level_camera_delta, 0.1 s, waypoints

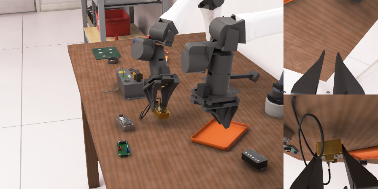R 35 654 1417, 11 79 -61, 91 16 38, 38. L 198 554 1099, -12 99 -1, 45 5 -89, 22. Camera 706, -1 39 92, 100 3 0

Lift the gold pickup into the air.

R507491499500499508490 L502488517500497503500
